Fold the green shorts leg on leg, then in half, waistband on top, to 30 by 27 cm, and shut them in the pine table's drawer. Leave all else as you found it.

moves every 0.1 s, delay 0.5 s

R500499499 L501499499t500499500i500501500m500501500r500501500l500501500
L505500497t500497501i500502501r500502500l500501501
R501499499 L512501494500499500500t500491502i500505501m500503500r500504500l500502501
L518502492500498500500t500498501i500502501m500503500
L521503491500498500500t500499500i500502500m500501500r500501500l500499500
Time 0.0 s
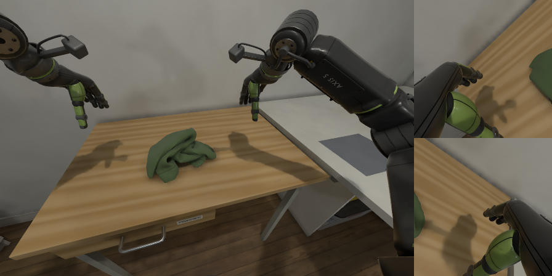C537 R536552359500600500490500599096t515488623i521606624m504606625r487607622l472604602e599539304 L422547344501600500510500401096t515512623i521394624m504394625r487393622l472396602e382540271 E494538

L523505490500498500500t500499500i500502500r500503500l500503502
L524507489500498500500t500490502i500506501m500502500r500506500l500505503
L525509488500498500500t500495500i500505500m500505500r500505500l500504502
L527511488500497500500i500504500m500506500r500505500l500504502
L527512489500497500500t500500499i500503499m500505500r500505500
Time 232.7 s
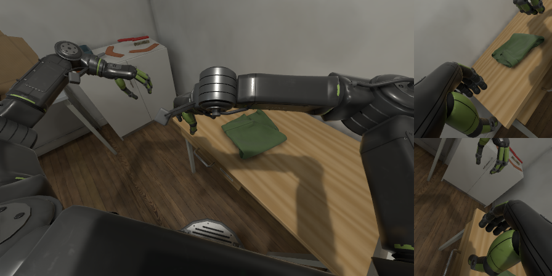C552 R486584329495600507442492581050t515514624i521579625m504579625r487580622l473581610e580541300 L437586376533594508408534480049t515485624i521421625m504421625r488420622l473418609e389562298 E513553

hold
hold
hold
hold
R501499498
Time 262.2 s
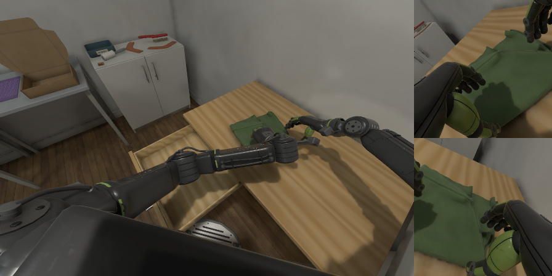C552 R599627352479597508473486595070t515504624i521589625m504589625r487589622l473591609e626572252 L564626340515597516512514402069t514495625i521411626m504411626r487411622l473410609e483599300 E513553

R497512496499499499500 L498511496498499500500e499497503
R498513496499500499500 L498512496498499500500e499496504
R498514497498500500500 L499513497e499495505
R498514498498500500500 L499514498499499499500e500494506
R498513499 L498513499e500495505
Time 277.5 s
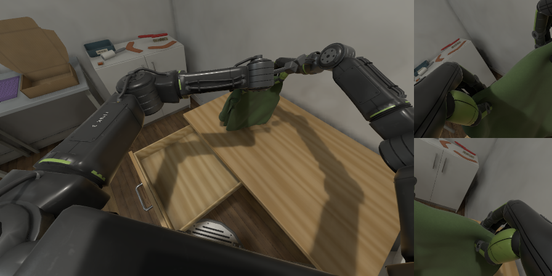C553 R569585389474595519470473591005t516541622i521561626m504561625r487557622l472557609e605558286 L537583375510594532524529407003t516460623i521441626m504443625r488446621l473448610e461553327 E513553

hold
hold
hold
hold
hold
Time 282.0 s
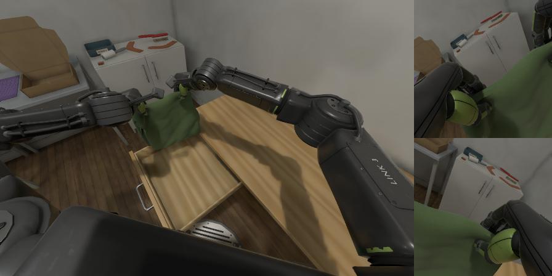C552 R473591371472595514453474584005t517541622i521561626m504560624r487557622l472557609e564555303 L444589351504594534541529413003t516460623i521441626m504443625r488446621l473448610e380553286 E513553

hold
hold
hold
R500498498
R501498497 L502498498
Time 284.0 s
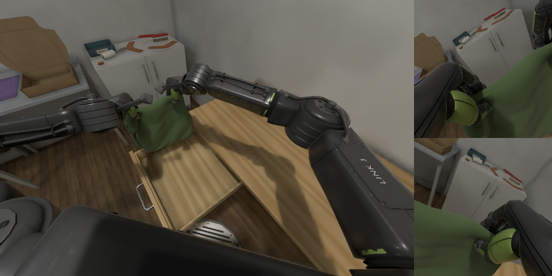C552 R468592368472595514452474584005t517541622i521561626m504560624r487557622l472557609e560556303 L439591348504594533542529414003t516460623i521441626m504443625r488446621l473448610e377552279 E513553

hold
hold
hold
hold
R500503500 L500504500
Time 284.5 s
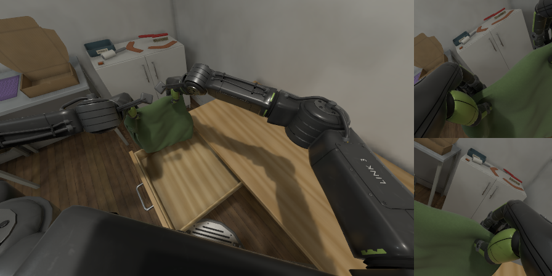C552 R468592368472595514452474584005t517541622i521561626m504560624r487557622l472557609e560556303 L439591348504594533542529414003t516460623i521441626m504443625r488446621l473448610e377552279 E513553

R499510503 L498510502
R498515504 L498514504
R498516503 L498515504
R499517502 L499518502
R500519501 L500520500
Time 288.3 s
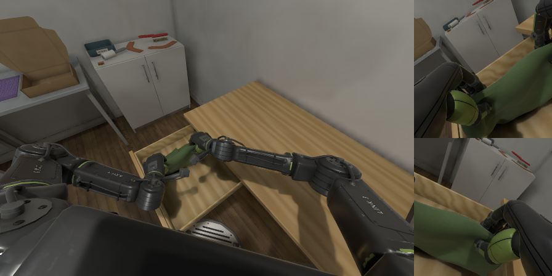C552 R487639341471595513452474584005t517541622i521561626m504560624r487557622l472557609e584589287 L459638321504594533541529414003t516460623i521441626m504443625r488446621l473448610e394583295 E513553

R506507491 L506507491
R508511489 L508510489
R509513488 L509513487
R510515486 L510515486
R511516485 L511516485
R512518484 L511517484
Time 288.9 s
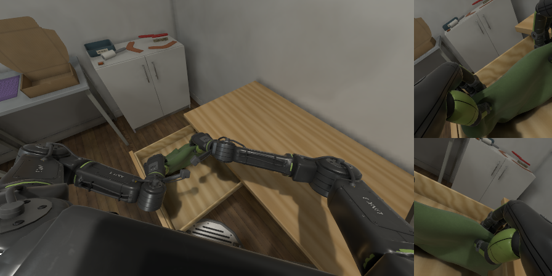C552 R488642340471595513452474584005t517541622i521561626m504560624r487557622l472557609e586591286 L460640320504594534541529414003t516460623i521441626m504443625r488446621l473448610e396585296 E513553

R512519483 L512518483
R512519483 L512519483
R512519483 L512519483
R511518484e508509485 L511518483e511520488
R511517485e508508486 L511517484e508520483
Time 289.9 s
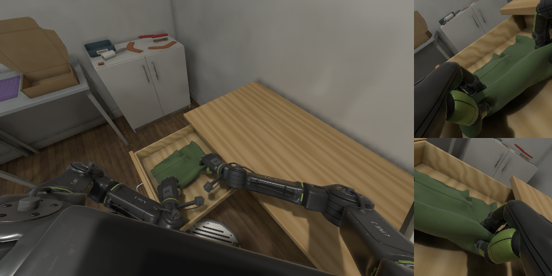C552 R499661325471595513452474584005t517541622i521561625m504560624r487557622l472557609e594603270 L471659304504594534542529414003t516460623i521441626m504443625r488446621l473448610e409605289 E513553

L501501498500500499500e500501498
L500499499
R500500499
hold
Rt502523489 Lt503474487m501509496
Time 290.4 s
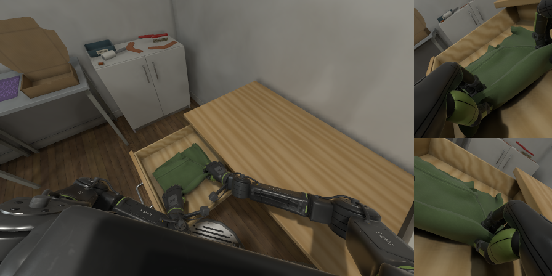C552 R503667320471595513452474584005t517541622i521561625m504560624r487557622l472557609e596605265 L474665300504594534541529414003t516460623i521441626m504443625r488446621l473448610e412611282 E513553

Rt501514494i500487496m500495499r500500499l500502500 L501499499499500500500t501483493i499512495m501505497r500499500l499496500e498500497
R500498500t499498500i500497499m500501500r500505500l500507500 L501498499497501499500t500500499i500501498m500497499r500493501l498490500e495499495
R501498499498499498500t498490502i500502500m500503501r500507500 L501498498496501498500t499509501i500495499m500494500r500491501l500490500
R501498498496499497500t498486502i500506500m500507501r501509500l500508500 L500498497495501498500t499512501i501494499m500493500r500490500l499490500
R501498497496499497500t499487501i500507500l500506500 L501499497495501498500t499513501i500492500m500492500r500492500l500493500
R501498497496499498500t500490500i500507500m500506500r500506500l500507500 L501498498496501498500t500512500i500492500m500493500r500493500l501492500
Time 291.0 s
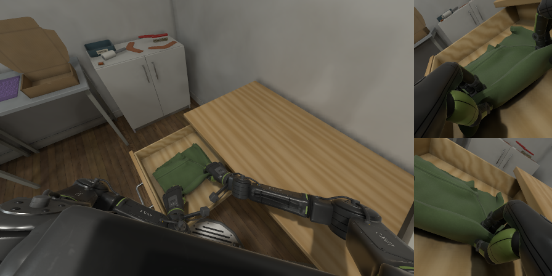C552 R503667320471595513452474584005t517541622i521561625m504560625r487557622l472557609e596605265 L474665300504594533542528414003t516461623i521441626m504443625r488445621l473447610e411611282 E513553

R501498497496499498500t500496500i500504500l500505500 L501498497497500499500t500505500i500495500l501493500
R502498497497499498500t500496500i500505500m500505500r500505500l500506500 L501498497497500499500t500504500i500495500m500495500r500495500l500493500
R502498497498500498500t500498500i500503500 L502499496497501499500t500501500m500497500
R502499497498500499500t500496500i500505500m500505500r500506500l500506500 L501499497498501499500t500504500i500495500m500495500r500495500l500495500
R501499497498499499500l500504500 L501499497498500499500
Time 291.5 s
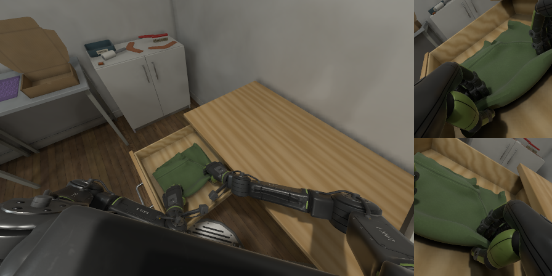C552 R503666319475596507450480584028t515525624i521568625m504567626r488567622l472569609e597602269 L475665298508597525541519411028t515475624i521432625m504433625r488432622l472433610e409609281 E513553

R502499497498499499500t500495500i500505500m500505500r500506500l500505500 L501499497498500499500t500505500i500495500m500495500r500495500l500494500
R502498497499500499500m500504500 L502499496498500499500m500496500r500496500
R502498497499500499500t500494500i500505500m500506500r500505500l500505500 Lt500505500i500495500m500494500r500494500l500494499
R501498497499500499500l500504500 L502498497499500499500m500496500
R502499497499500499500t500494500i500506500m500505500r500505500l500504500 L501498496t500506500i500495500m500495500r500495500l500495500
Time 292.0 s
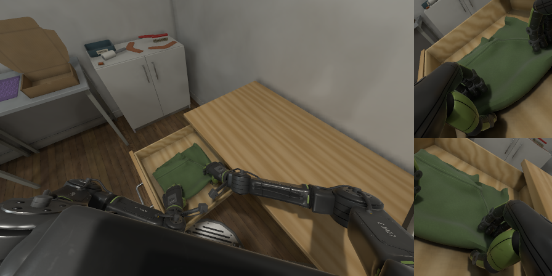C552 R504666318477597503449485585038t515521624i521574625m504573626r488574622l472576609e597600271 L475665297510597521540515410038t515480624i521426625m504427625r488426622l473424610e408609281 E513553

R502499496i500504500l500504500 L501499496499501500500l500497500
R502499497499500499500t501494500i500506500m500505500r500506500l500506500 L501499496499501500500t500506500i500494500m500495500r500495500l500498501
R502499497 L502499497499500500500r500496500
R501497497499499500500 L501497497499500500500l500499500
R501491497t500499500 L501491498l500498499
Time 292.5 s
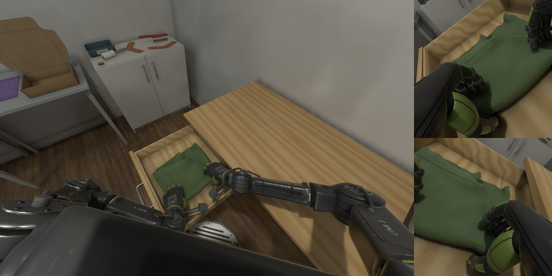C552 R505666316479598500448489585053t514513624i521581625m504581626r487581622l472583609e597598272 L476664295512598518541511409052t515487624i521419625m504419625r488418622l473416609e407609281 E513553

R501483499500500500500 L500485499
R501477500 L500481500e500497505
R500474499t500501500i500499500r500499500l500499500 L500479500t500499500i500501500e499496507
R500471499 L499478502500503501500
R500470499t500502500m500499500r500498500l500499500e505483510 L497478505500505501500m500501500r500501500l500501500
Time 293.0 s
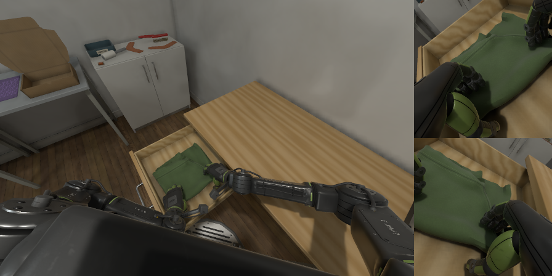C552 R506664315480598499447490585064t515507624i521586625m504586626r487587622l472589609e599597272 L477663294512598516540510409063t515492624i521414625m504414625r488413622l473413609e407609280 E513553

R500471500t500507500i500497500m500498500 L494479508500506501500
R500474499t500501500i500499500m500499500l500499500 L492482511500506502500t500499500i500501500r500502500l500501500
R500477499i500499500 L492485511500505502500m500501500r500501500
R500483499 L494489509500504501500
R500491499 L497494505
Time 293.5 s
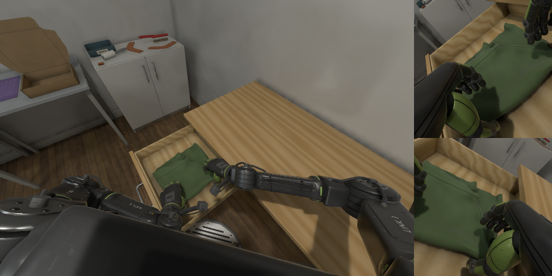C552 R506651315480598499448490585063t515508624i521586625m504586626r487586622l472588609e602590275 L476652295512598515536510407063t515492624i521414625m504414625r488413622l473412609e406606284 E513553

hold
hold
R501496500 L499498506500503501500l500501500
R501494501500501500500 L498497513500505502500t500498500i500502500r500501500
R502492502501501500500 L496497518500506502500t500499500i500501500m500501500
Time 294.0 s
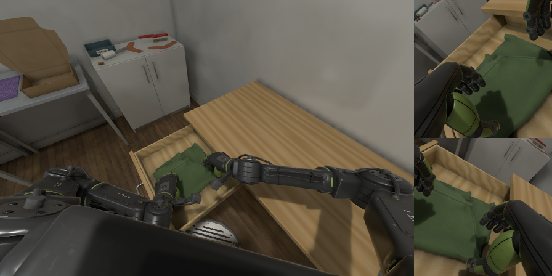C552 R506641315480598499448490585060t515509624i521584625m504585626r487585622l473587609e603585278 L472645300511598514528510405061t515491624i521415625m504415625r488415622l473413609e400599286 E513553

R501492502501501500500 L496497518500507502500t500498500i500501500e490481508
R502491502501501500500 L496496519500507503500t500499500
R502491501501501500500 L496496520500508503500r500501500l500501500
R503490502501502500500 L495496520500508503500
R502490502 L495496521500508503500i500501500m500501500
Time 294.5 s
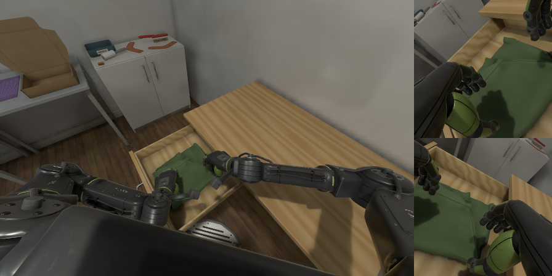C552 R506639315480598499449490585060t515509624i521584625m504585626r487585622l473587609e603585278 L471645305510599513522511403059t515490624i521416625m504416625r488415622l473414609e397595288 E513553

R502490502501502500500 L495496521500509502500
R503490502 L494496521500510502500t500499500m500500501r500501500
R504490502501502499500 L493495521500510503500m500501500
R504490502 L493495521500510503500t500498500i500501500l500501500
R504490502501502500500e502492502 L493496519501511503500t500499500
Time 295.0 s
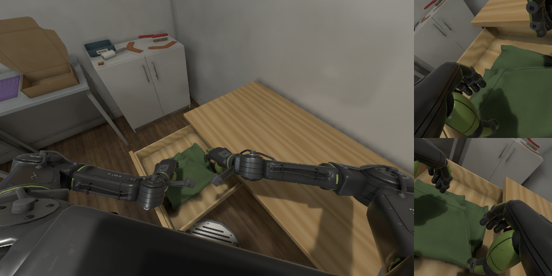C552 R507634317480598501451489586060t515509624i521584625m504585626r487585622l473587609e604583279 L469643316506599511507511401058t515490624i521416625m504416625r488416622l473415609e392585291 E513553

R505490503 L492495518501511503500t500499500r500501500
R505491503502502500500 L491495518501512502500m500501500
R505492502 L490495518501513500500t500499500
R506492502501502500500 L489494517501513499500i500501500
R506492502501502500500 L488494517502514499500t500499500l499501500
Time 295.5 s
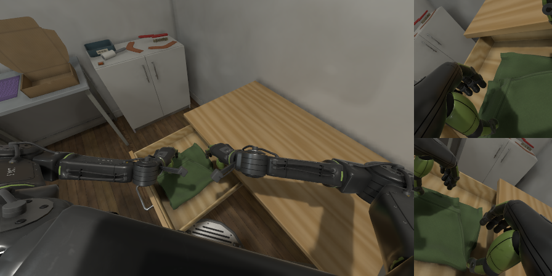C552 R509630318481598503453488588060t515509624i521584625m504585626r487585622l473587609e605581279 L465642327503599510490511401056t515488624i521417625m504418625r488417622l473415609e388577290 E513553

R507493502501502500500 L488494518502514499500
R508494502501502500500 L487494518501515499500t500499500r500501500
R508494503501502500500 L487494517501515498500i500501500m500501500
R508493503500502499500 L487494516502515498500t500499500
R508493503500502499500 L487494514502515499500
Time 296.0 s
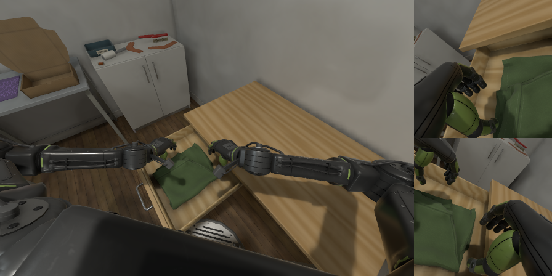C552 R512626321481598506457486589060t515509624i521584625m504585626r487585622l473587609e607578279 L459640338505599511464512407054t515487624i521418625m504419625r488418622l473416609e381566285 E513553

R508493502501502500500 L487494513501515499500t500499500r500501500l500501500
R508495502501502500500 L490494510501513499500m500501500
R507496502 L493495507502510499500e500490504
R506496502500501500500 L494497504501509500500
R506495501501502500500 L493496504501509500500i500501500
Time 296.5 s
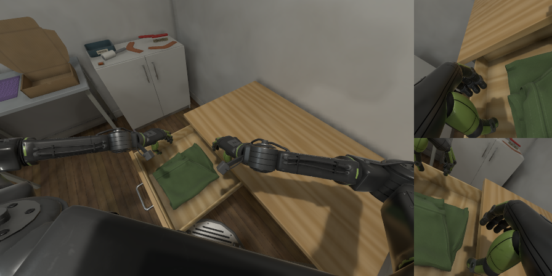C552 R516623323483598508460486591060t515509624i521584625m504585626r487585622l473587609e609576278 L452637347510599512441516421052t515486624i521419625m504419625r488419622l472417609e378559282 E513553

R506495501 L493497503501510499500
R507496502500501500500 L493497502501511499500
R509495503500502500500 L493497500501512498500m500501500r500501500l500501500
R510495503501502500500 L492496497502513496500
R511494504501502499500 L489497492504511494500t500497500i500501500
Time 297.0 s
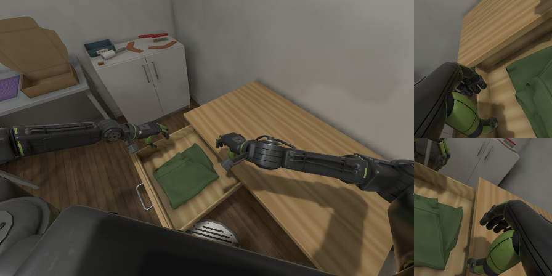C552 R519620324483598509463485591060t515509624i521584625m504585626r487585622l473587609e611574277 L448635352514598512427518435051t515486624i521420625m504420625r488419622l472418609e378554283 E513553

R511494504501502499500 L484497486505508491500t500492500i500504500m500502500
R509495503501502500500 L485497487504505492500t500500501i500501500m500501500
L493497493t500502500
L499498498501501499500m500499500e500504496
Re500496502 Le500507497
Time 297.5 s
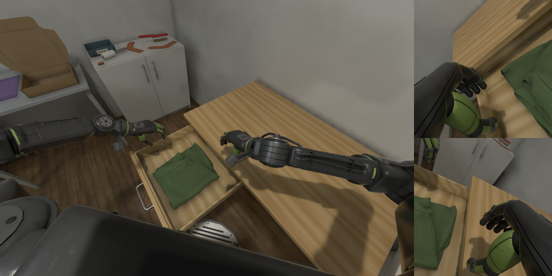C552 R523618326484598511466484593060t515509624i521584625m504585626r487585622l473587609e614573275 L443634351522597511416525452050t515485624i521420625m504421625r488420622l472418609e377556280 E513553

R501499499
Le501505499
hold
Le500506497
hold
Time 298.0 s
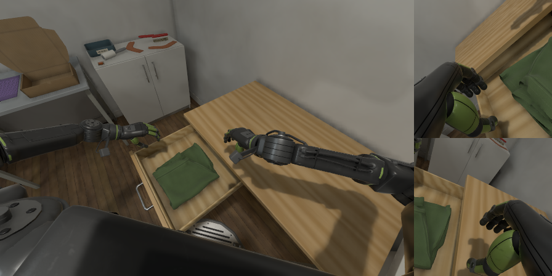C552 R526617327484598512467484593060t515509624i521584625m504585626r487585622l473587609e615571274 L439633348530594514416533457048t515485624i521421625m504421625r488420622l472418609e375557276 E513553

Le500507497
L501498500
Le500509496
Le500511494
L501499498
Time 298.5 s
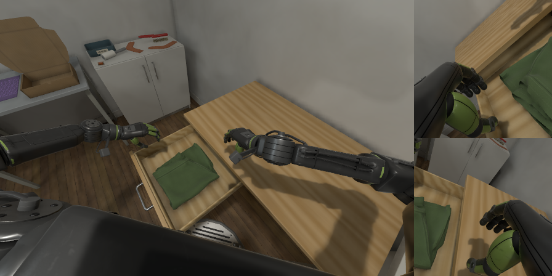C552 R526617327484598512467484593060t515509624i521584625m504585626r487585622l473587609e615571274 L439634348530594514416533457049t515485624i521421625m504421625r488420622l472418609e375559275 E513553

Le501510496
L502498500e501515493
Le502517494
Le502516493
Le503518493
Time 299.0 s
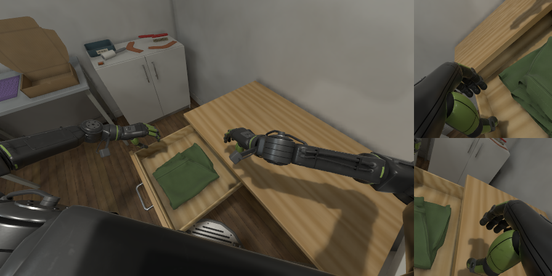C552 R526617327484598512467483593060t515509624i521584625m504585626r487585622l473587609e615571274 L439634348530594514416533457049t515485624i521421625m504421625r488420622l472418609e375563272 E513553

Le504520492
L500499498r500501500l500501500e506523491
R505497501500501500500 L491499490501502497500e505523481
R510496503500502500500 L478499479503505493500t500499500e502518471
R512495504501502500500 L470498471505506490500i500501500m500501500
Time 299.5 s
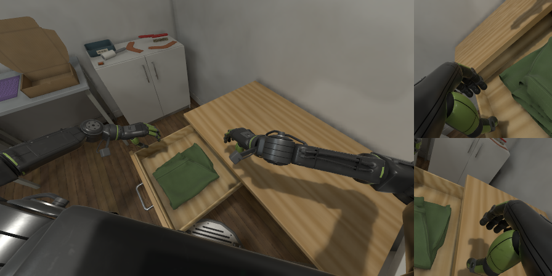C552 R526617327484598512467484593060t515509624i521584625m504585626r487585622l473587609e615571274 L439633348530594514416533457049t515485624i521421625m504421625r488420622l472418609e376571269 E513553

R512494503501502499500 L467498467505506489500r500501500
R513495504501502499500 L468499466504506489500t500496500i500502500
R514495505501502500500 L471499467504506490500t500499500m500501500l500501500
R514496505501502500500 L475499468504506490500e504507481
R514496504501502500500 L478499470504506490500i500499500r500501500e504505486
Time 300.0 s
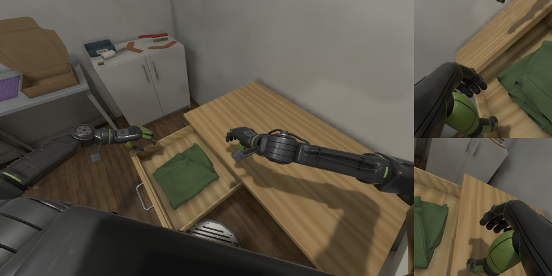C552 R529616329484598512469483594060t515509624i521584625m504585626r487585622l473587609e617570273 L431633341539591516418542462048t515484624i521422625m504421625r488421622l472419609e378582256 E513553

R513496504500502500500 L483499473504505490500i500500501e505507489
R514496504500502500500 L490500475504504490500m500501500l500501500e506508490
R514497504501502499500 L496503475503501491500t500496500i500502500e507508484
R514497504501502499500 L500504474503497493500t500499500m500501500r500501500
R514497504501502500500 L503507471503495493500e517516470
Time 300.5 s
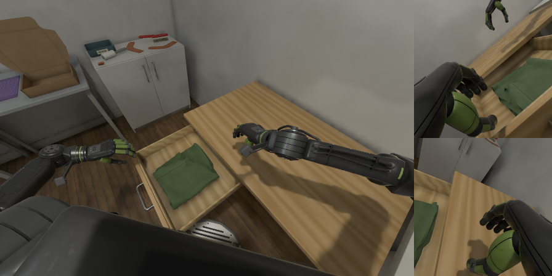C552 R535614332486598514472482594060t515509624i521584625m504585626r487585622l473587609e619568270 L417633326555581518423558473045t515483624i521423625m504423625r488422622l472420609e380587245 E513553

R514497504501502500500 L505510469503494493500l500501500e522519469
R514497504500502500500 L506513469502495494500m500501500e522515471
R513497504500502500500 L506515469502495494500m500500501r500501500e519510474
R513498504501502500500 L507516471502495494500t500496500i500502500m500501500
R513499504501502500500 L507517473502495494500t500499500i500501500l500501500
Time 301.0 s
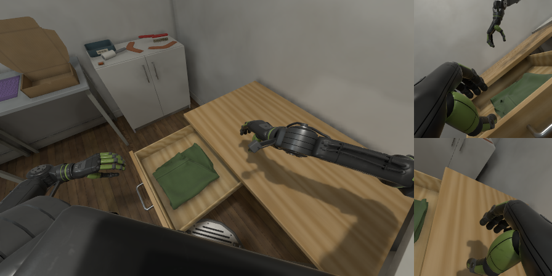C552 R543613334487598516476481595060t515509624i521584625m504585626r487585622l473587609e623566266 L414635310568569525435573478042t515482624i521425625m504424625r488423622l472421609e386593232 E513553

R513499504 L507517476502496495500
R512499504500501500500 L507517479502496495500m500501500
R512499504500502500500 L506516483502496495500
R511499504 L505515486502496495500
R511499503501501499500 L503514491502496496500
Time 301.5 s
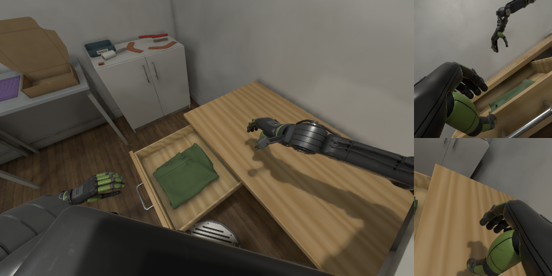C552 R549612337488598517479480596060t515509624i521584625m504585626r487585622l473587609e625564263 L417643295573559535446580475040t515480624i521426625m504425625r488424622l473422609e397600218 E513553

R511499503501501499500 L503514494502496497500
R510499503 L505513498501495497500
R510499503500501500500 L509513500501495498500
R509500502500502500500 L511513503501495499500e509507501
R509500502 L511513504501496499500
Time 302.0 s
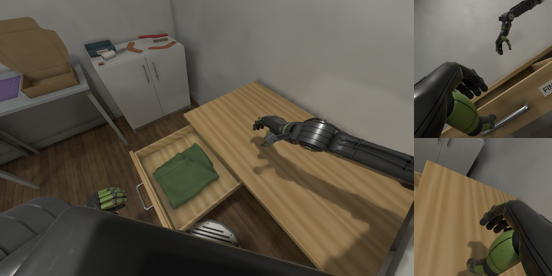C552 R555611339489598518481480596060t515509624i521584625m504585626r487585622l473587609e626563260 L419652287574551543456586475040t515481624i521426625m504425625r488424622l473422609e404605215 E513553

R506500502 L507508503501497499500
hold
hold
hold
hold
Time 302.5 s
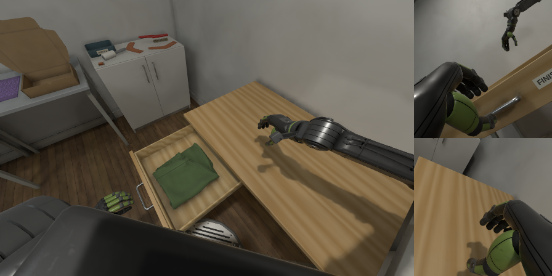C552 R560611340489598519483480597060t515509624i521584625m504585626r487585622l473587609e628563258 L424659287572547550461588473040t515481624i521426625m504426625r488424622l473422609e410609216 E513553

hold
hold
R500500500 L499500500
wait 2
R500500501
hold
L502500501t500498500i500501500m500501500r500502500l500502500
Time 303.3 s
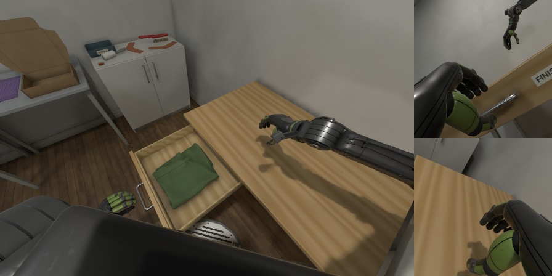C552 R561611341489598519483480596060t515509624i521584625m504585626r487585622l473587609e628562258 L424660288572547552462588473040t515481624i521426625m504426625r488424622l473422609e411610216 E513553

L505502503t500494500i500503500m500502500
L508505505t500499500i500501500m500501500r500503500l500503500
L509506507t500494499i500503500m500502500
L511507508t500499500i501500500m500501500r500503500l500503500
L512508508t500494499i500503500m500502500
L511507508t500501500i500501500m500501500r500502500l500502500
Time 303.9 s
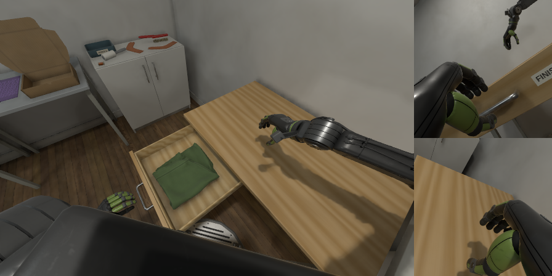C552 R561612341489598519483480596060t515509624i521584625m504585626r487585622l473587609e628563258 L424660288572547552462588473039t515480624i521426625m504426625r488425622l473423609e411610217 E513553

L509506507t500495499i499504499m500502499
L506504504t500501500i500501500m500501500
L503502502t500494499i500503499m500502499
Lt501489497i500505499m500503499
Lt500502500i500499500m500499500
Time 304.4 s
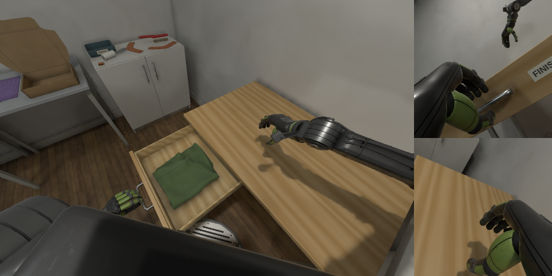C552 R561612341489598519483480597060t515509624i521584625m504585626r487585622l473587609e628563258 L430664292572546551462589473030t515474624i521429625m504428625r488429622l473427609e414614220 E513553

Lt500500501i500500501m500501501r499504500l500504500
Lt499505502i500500501m500503501
Lt500501502r500504500
Lt500499500i500501500m500501500
Lt500501500i500501500m500501500
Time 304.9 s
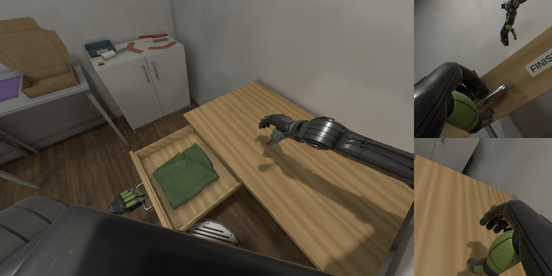C552 R561612341489598519483480597060t515509624i521584625m504585626r487585622l473587609e628563258 L432666294572547551462588473022t515469623i521433624m504431624r488430622l473428609e415615221 E513553

hold
Lt500497500i500504500m500505500r500504500l500505500
Lt500497500
Li500503500
Lt500498500m500501500
Lt500500501i500501500
